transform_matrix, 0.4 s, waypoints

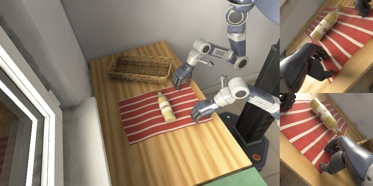R 378 -126 865, 3 0 -100, 96 26 2, 42, tips 15 19 124, 21 75 126, 4 75 125, -12 76 122, -28 78 110. L 372 92 866, 3 0 -100, -97 26 -3, 41, tips 15 -19 124, 21 -75 126, 4 -75 125, -12 -76 122, -27 -78 109. Base. Camera 705 570 1685, -8 -66 -75, -96 25 -12
right matrix: -0.262 0.965 0.025 0.378 0.965 0.262 0.002 -0.126 -0.004 0.025 -1.000 0.865; gripper: 0.042; thumb: 0.015 0.019 0.124; index: 0.021 0.075 0.126; middle: 0.004 0.075 0.125; ring: -0.012 0.076 0.122; little: -0.028 0.078 0.110
left matrix: -0.257 -0.966 0.030 0.372 -0.966 0.257 -0.004 0.092 -0.003 -0.030 -1.000 0.866; gripper: 0.041; thumb: 0.015 -0.019 0.124; index: 0.021 -0.075 0.126; middle: 0.004 -0.075 0.125; ring: -0.012 -0.076 0.122; little: -0.027 -0.078 0.109
base: 0.000 0.000 0.000

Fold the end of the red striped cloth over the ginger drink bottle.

right matrix: -0.263 0.965 0.027 0.378 0.965 0.263 0.001 -0.126 -0.006 0.026 -1.000 0.863; gripper: 0.034; thumb: 0.015 0.024 0.124; index: 0.021 0.070 0.126; middle: 0.004 0.073 0.125; ring: -0.012 0.068 0.122; little: -0.028 0.070 0.110
left matrix: -0.257 -0.966 0.029 0.373 -0.966 0.257 -0.003 0.092 -0.004 -0.029 -1.000 0.862; gripper: 0.023; thumb: 0.016 -0.034 0.121; index: 0.021 -0.066 0.124; middle: 0.004 -0.071 0.124; ring: -0.012 -0.069 0.122; little: -0.027 -0.071 0.109
